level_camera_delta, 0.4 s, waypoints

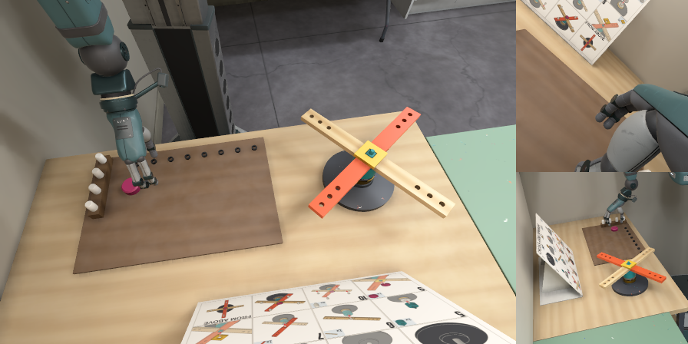R -261 505 324, 1 100 1, 10 1 -100, 58, tips 15 10 124, 24 83 125, 6 84 125. Base. Camera 605, -4 86 52, 100 5 0

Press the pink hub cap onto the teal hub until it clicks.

R414541499499521501501t500500500i500500500m500499500 B500500500
